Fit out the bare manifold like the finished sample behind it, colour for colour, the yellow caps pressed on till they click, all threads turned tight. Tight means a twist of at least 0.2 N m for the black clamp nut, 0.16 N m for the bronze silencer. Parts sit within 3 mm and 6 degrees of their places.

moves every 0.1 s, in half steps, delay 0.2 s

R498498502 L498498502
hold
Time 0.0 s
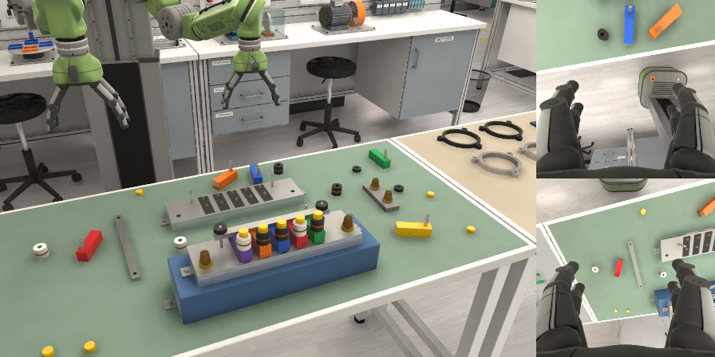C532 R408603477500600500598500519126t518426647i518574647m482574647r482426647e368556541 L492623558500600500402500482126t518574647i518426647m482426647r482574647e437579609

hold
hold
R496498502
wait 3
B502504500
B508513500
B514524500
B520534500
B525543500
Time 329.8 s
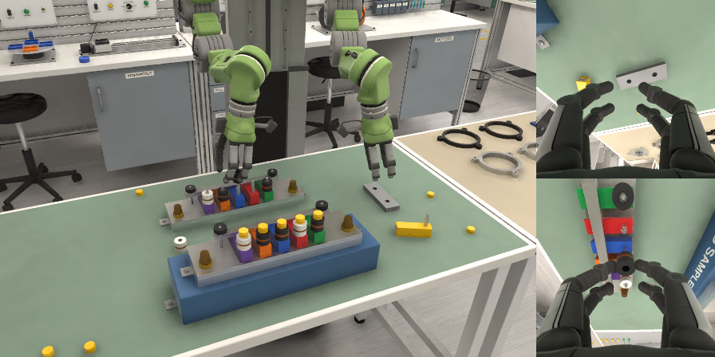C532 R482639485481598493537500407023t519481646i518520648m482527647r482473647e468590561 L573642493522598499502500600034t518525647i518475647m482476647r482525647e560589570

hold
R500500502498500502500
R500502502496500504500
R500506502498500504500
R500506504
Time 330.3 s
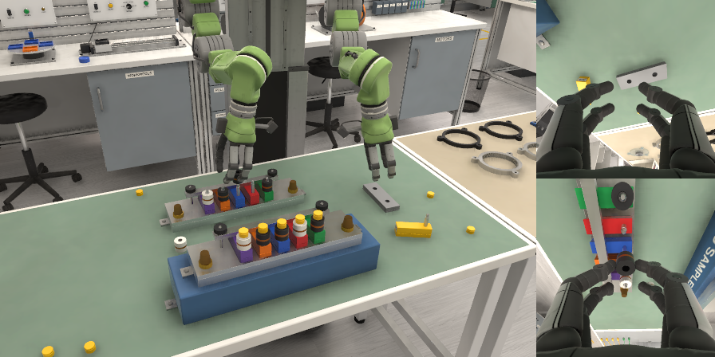C532 R482639485480598492537500407023t519481646i518520648m482527647r482473647e468590561 L573642493522598500502500600034t518525647i518475647m482476647r482525647e560589570

R500506502
R500508502
R500512502
R500514502
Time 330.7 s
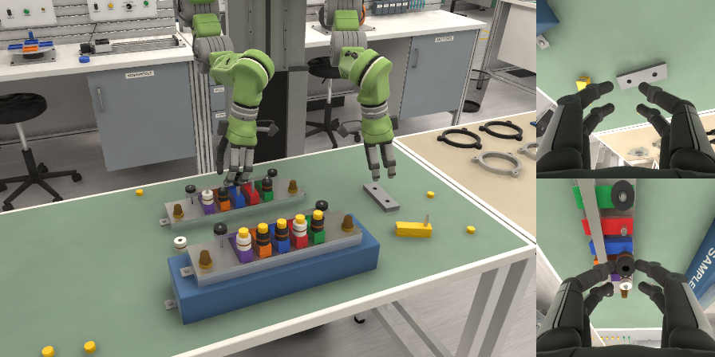C532 R482641485478597492537500407023t519481646i518520648m482527647r482473647e468591561 L573642493522598500502500600034t518525647i518475647m482476647r482525647e560589570

R500516502
R498516502
R498516502
R500516502
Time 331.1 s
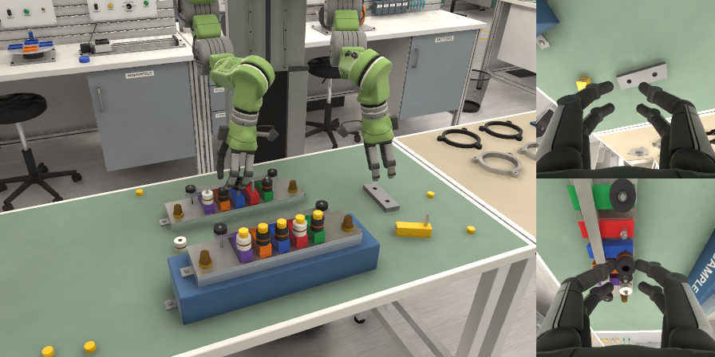C532 R482644485478597492537500407023t519481646i518520648m482527647r482473647e468592561 L573642493522598500502500600034t518525647i518475647m482476647r482525647e560589570

R500516502
R500514502
R500508502
R500506502
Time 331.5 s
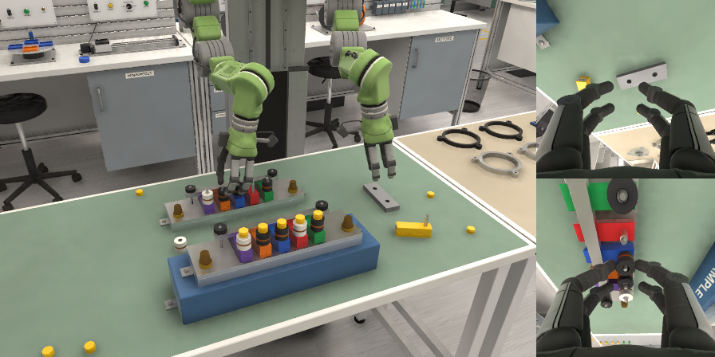C532 R482648485478597492537500407023t519481646i518520648m482527647r482473647e467593562 L573642493522598500502500600034t518525647i518475647m482476647r482525647e560589570

hold
R500502502
hold
hold
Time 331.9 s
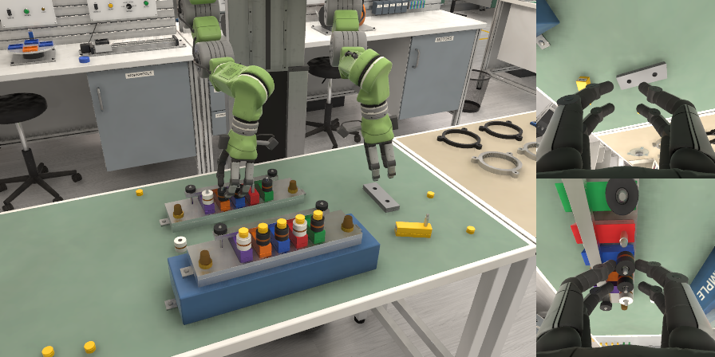C532 R482650485478597491537500407023t519481647i518520648m482527647r482473647e467594562 L573642493522598500502500600034t518525647i518475647m482476647r482525647e560589570

Rt500493500i500504500
Rt500495499
Rt500495499
Rt500494500i500503500
Rt499496501i500501499
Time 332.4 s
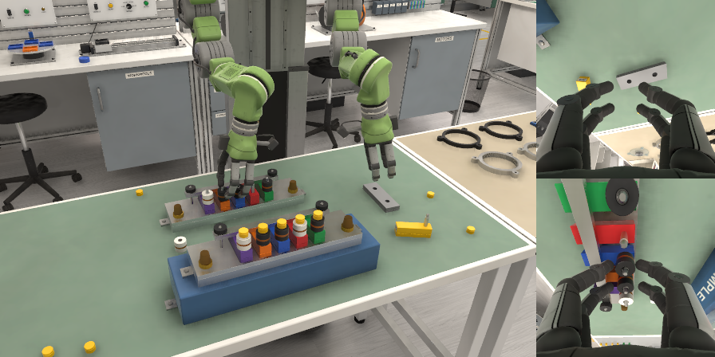C532 R482650485478597492537500407031t519476646i518523648m482527647r482473647e467594562 L573642493522598500502500600034t518525647i518475647m482476647r482525647e560589570

hold
hold
Rt500501500
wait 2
R498484502t500501500i500503500
R496470500
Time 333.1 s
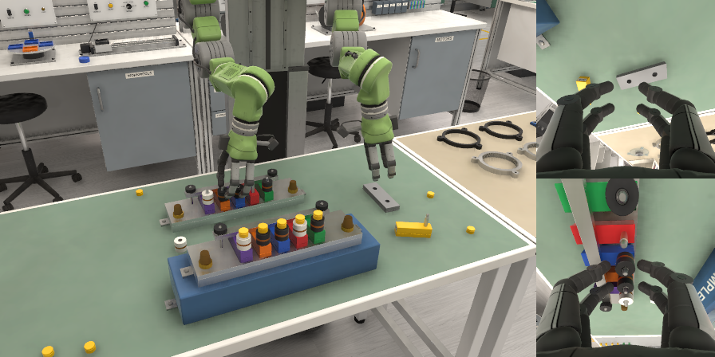C532 R482650485478597491537500407036t518472647i518524647m482527647r482473647e467594562 L573642493522598500502500600034t518525647i518475647m482476647r482525647e560589570

R487458487
R474454470500498500500
R456468449500496498500
R441488434500496500500
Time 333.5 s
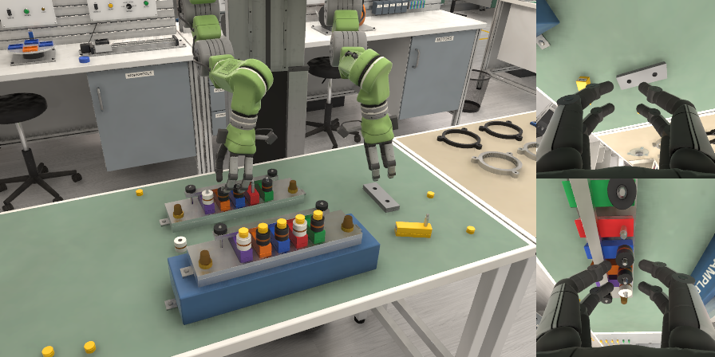C532 R481644484478597491537500407038t519473647i518527647m482527647r482473647e468592561 L573642493522598500502500600034t518525647i518475647m482476647r482525647e560589570

R434498427500496500500
R432498425500496498500
R432498427500496498500
R435500429498494500500
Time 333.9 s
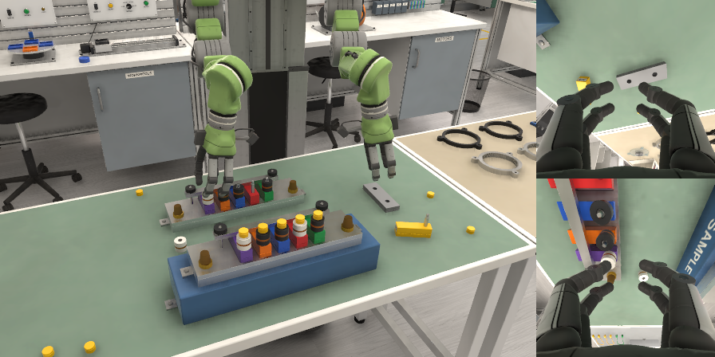C532 R470640470480598492539500408038t519473647i518527647m482527647r482473647e467591550 L573642493522598499502500600034t518525647i518475647m482476647r482525647e560589570

R441512434
R450526446498496500500
R472544468
R491554491
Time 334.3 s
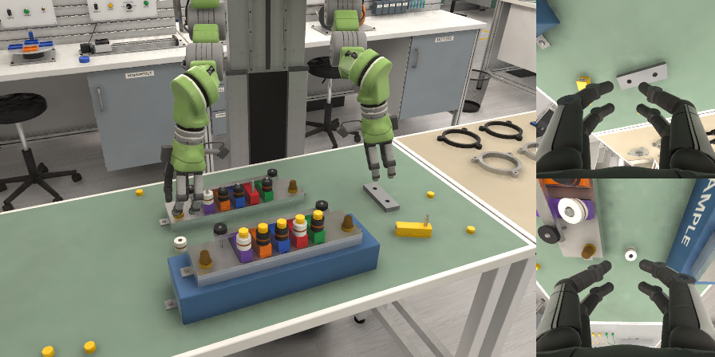C532 R455642454481598491542500409038t519473647i518527647m482527647r482473647e464589537 L573642493522598499502500600034t518525647i518475647m482476647r482525647e560589570

R500544502
R502526504
R502510504
R502504504
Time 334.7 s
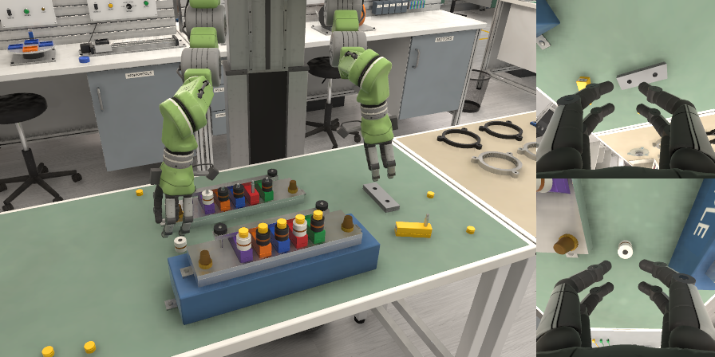C532 R451651450481598491543500410038t519473647i518527647m482527647r482473647e463591533 L573642493522598500502500600034t518525647i518475647m482476647r482525647e560589570

hold
R500500502
hold
hold
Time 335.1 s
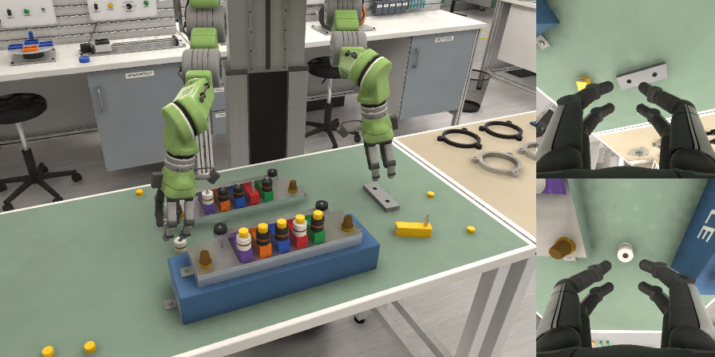C532 R452653450481598491543500410038t519473647i518527647m482527647r482473647e463591533 L573642493522598500502500600034t518525647i518475647m482476647r482525647e560589570

R500510502
R498522500
R498534500
R500538500
R500530502
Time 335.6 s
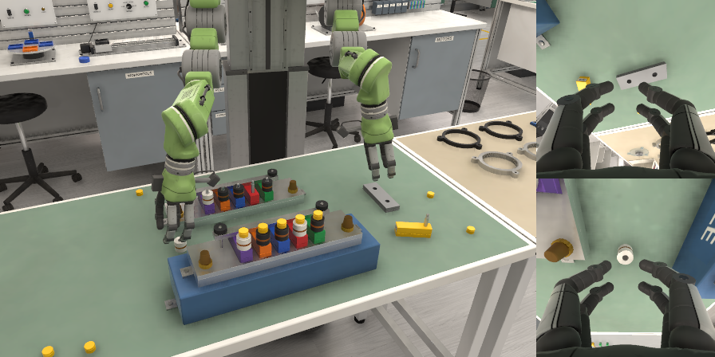C532 R452656450481598491543500410038t519473647i518527647m482527647r482473647e463592533 L573642493522598500502500600034t518525647i518475647m482476647r482525647e560589570

R500516504500500500500
R500506502
R500502502
hold
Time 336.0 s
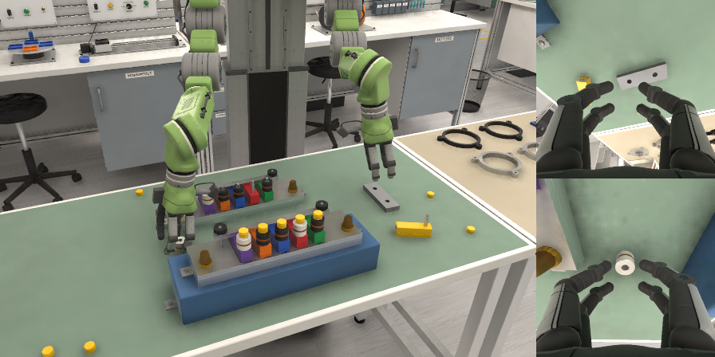C532 R451662450481598491543500410038t519473647i518527647m482527647r482473647e463593533 L573642493522598500502500600034t518525647i518475647m482476647r482525647e560589570

hold
hold
Rt500507500i500497501
hold
Rt500506500i500496501
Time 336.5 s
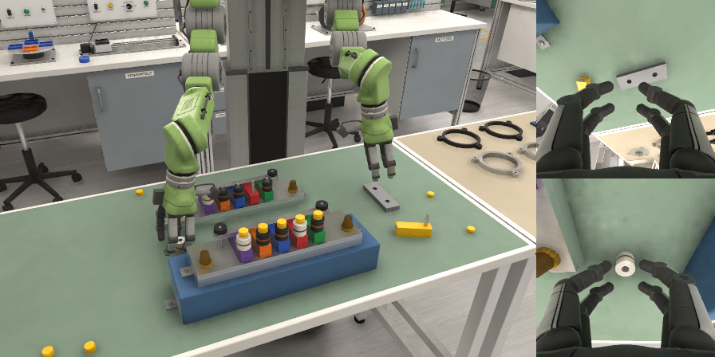C532 R451663450481598491543500410038t519473647i518527647m482527647r482473647e463593533 L573642493522598500502500600034t518525647i518475647m482476647r482525647e560589570

Ri500495500
Ri500495499
Ri500494499
Ri500494499
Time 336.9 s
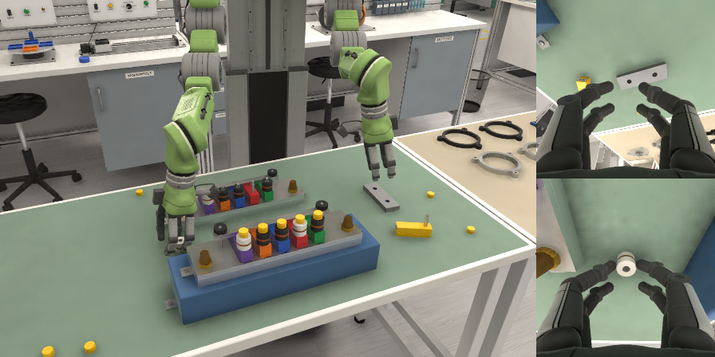C532 R451663450481598491543500410026t519480647i518523648m482527647r482473647e463593533 L573642493522598500502500600034t518525647i518475647m482476647r482525647e560589570

Rt500501500
Rt500502500i500495499
Rt500503499
Rt499505499
Rt499505498
R500496502t499506498
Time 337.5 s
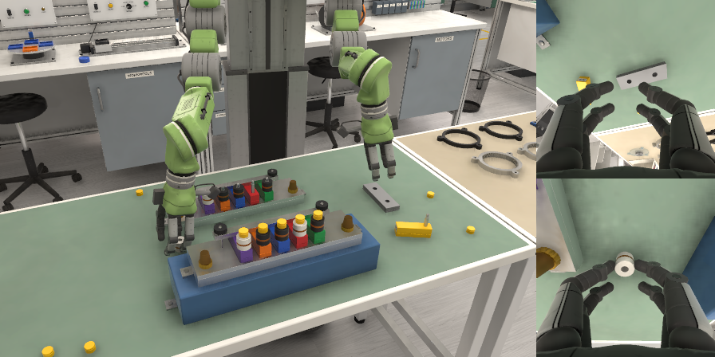C532 R451663450481598491543500410024t519479647i518519648m482527647r482473647e463593533 L573642493522598500502500600034t518525647i518475647m482476647r482525647e560589570

R500484502
R502466504
R509438509
R518422521500502500500e505490514
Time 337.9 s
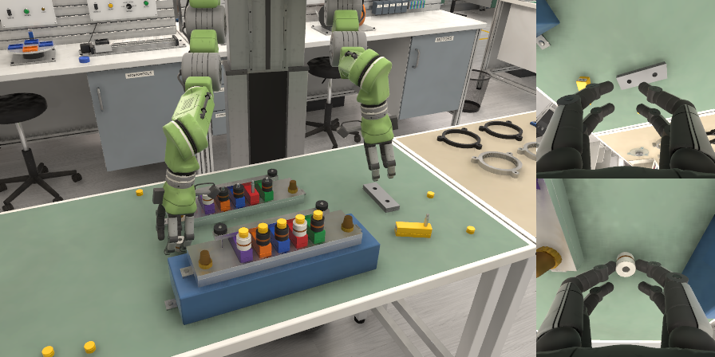C532 R451662450481598491543500410023t517481646i518520648m482527647r482473647e463593533 L573642493522598500502500600034t518525647i518475647m482476647r482525647e560589570

R541432541e512498531
R563456562502504500500
R572470573502504500500
R574474575502504500500
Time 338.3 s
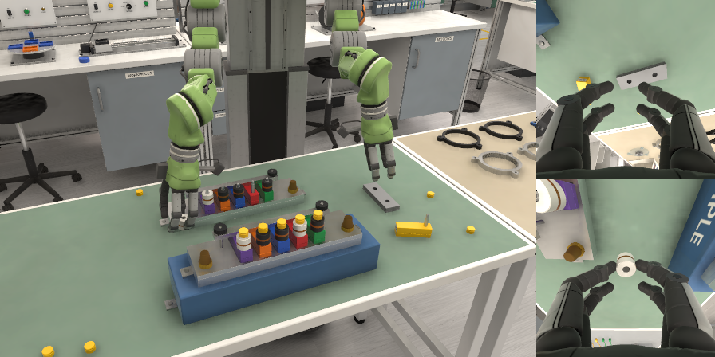C532 R454649453481598490543499410023t517481646i518520648m482527647r482473647e464592538 L573642493522598500502500600034t518525647i518475647m482476647r482525647e560589570

R576474573502504500500
R576476573502504500500
R574476573502504500500
R572476573502504498500
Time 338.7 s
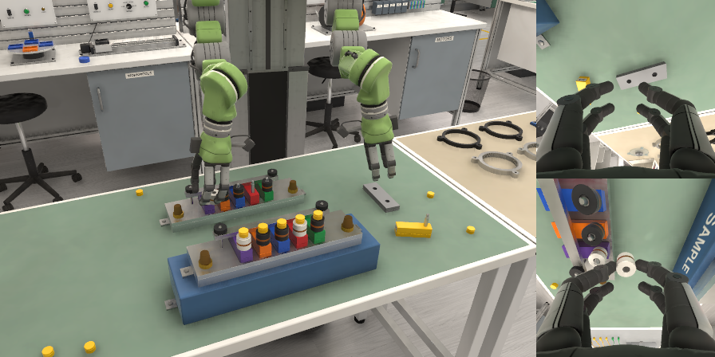C532 R472642470481598491540499408023t517481646i518521648m482527647r482473647e468591550 L573642493522598500502500600034t518525647i518475647m482476647r482525647e560589570

R563480566502504498500
R552486552502504500500
R530500532
R513514513
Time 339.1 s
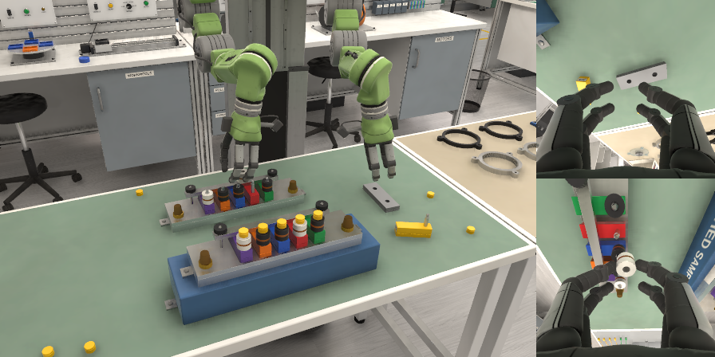C532 R487637484481598491538499407023t517481646i518521648m482527647r482473647e469589559 L573642493522598500502500600034t518525647i518475647m482476647r482525647e560589570

R502512504
R500506502
hold
hold
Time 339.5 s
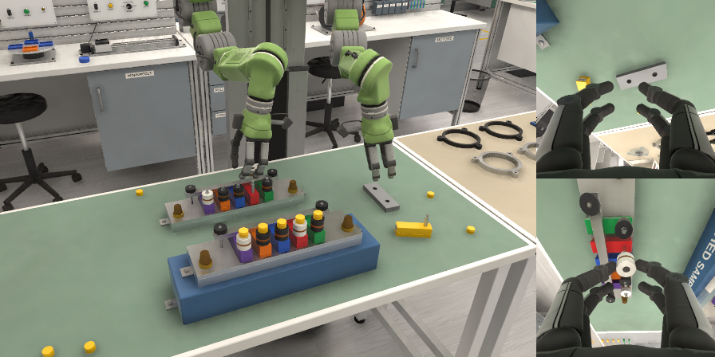C532 R491638488480598492537500407023t517481646i518521648m482527647r482473647e469588561 L573642493522598500502500600034t518525647i518475647m482476647r482525647e560589570

hold
R500504504
R500508504
R500508504
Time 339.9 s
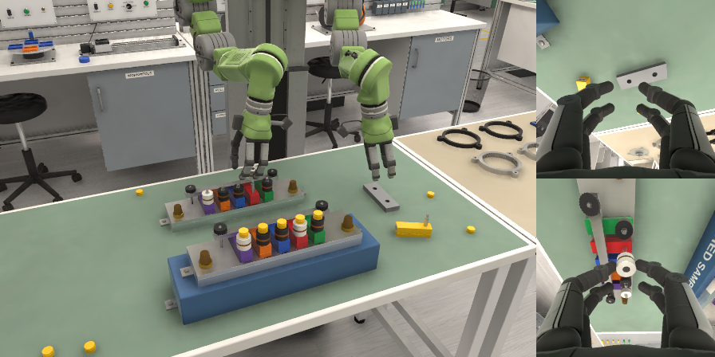C532 R491639488481598492537500407023t517481646i518521648m482527647r482473647e469589561 L573642493522598499502500600034t518525647i518475647m482476647r482525647e560589570

R500506502
R498506502
R498508502
R498512502
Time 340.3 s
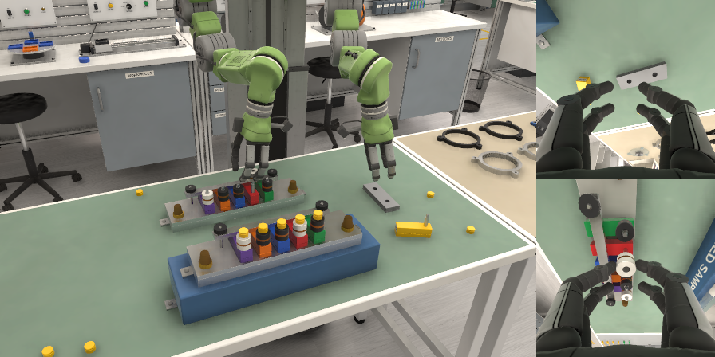C532 R491640489481598493537500407023t517481646i518521648m482527647r482473647e469589561 L573642493522598500502500600034t518525647i518475647m482476647r482525647e560589570

R500516502
R500516502
R500516504
R500516504
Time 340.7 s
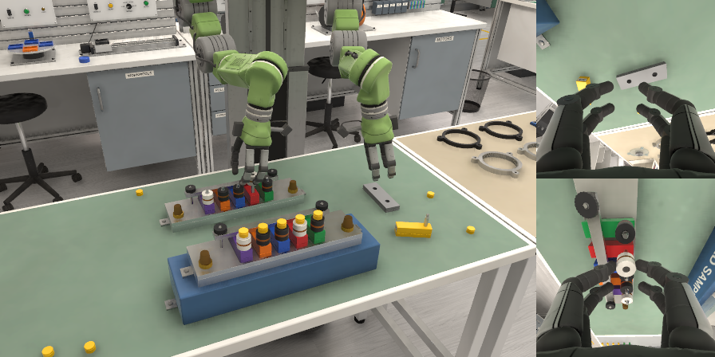C532 R491643489481598493537500407023t517481646i518521648m482527647r482473647e469590562 L573642493522598500502500600034t518525647i518475647m482476647r482525647e560589570

R500516502
R498514502
R498512502
R500510502
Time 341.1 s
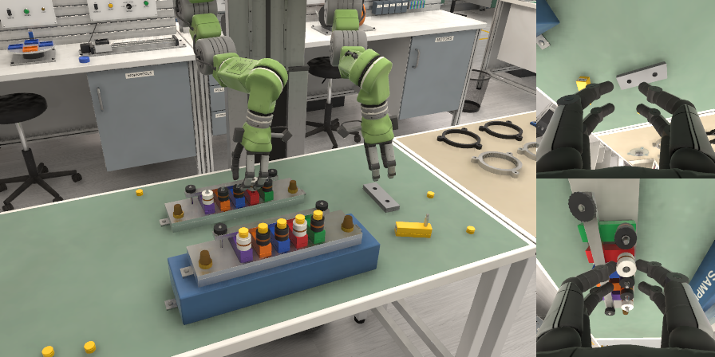C532 R491647489481598493537500407023t517481646i518521648m482527647r482473647e469592562 L573642493522598500502500600034t518525647i518475647m482476647r482525647e560589570

R500508502
hold
R500502502
hold
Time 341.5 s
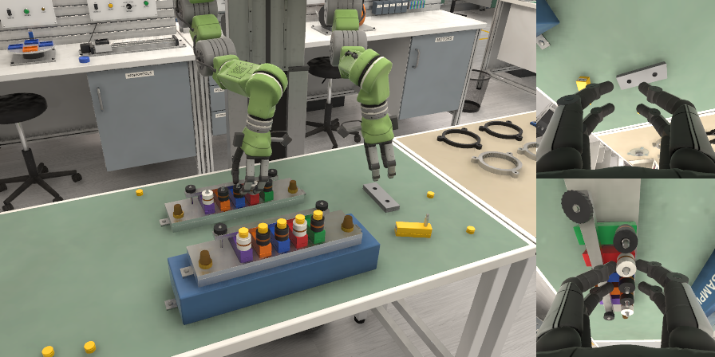C532 R491650489481598493537500407023t517481646i518521648m482527647r482473647e468593562 L573642493522598500502500600034t518525647i518475647m482476647r482525647e560589570

hold
R498500502t500493500i500502500
Rt500495499i500504500
Rt500495499
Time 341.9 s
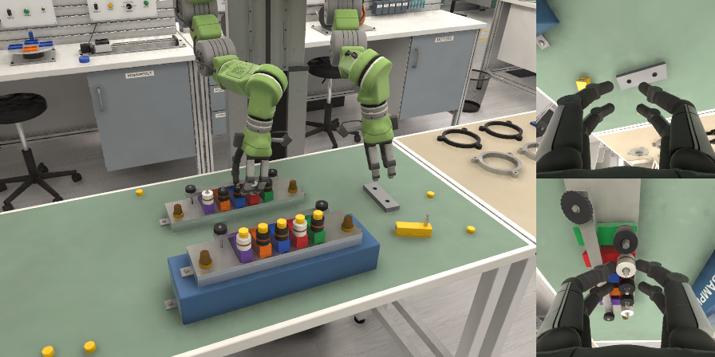C532 R491650489481598492537500407023t517482646i518521648m482527647r482473647e469593562 L573642493522598500502500600034t518525647i518475647m482476647r482525647e560589570

Rt500494500
Rt500496501
Rt501497501i500500499
hold
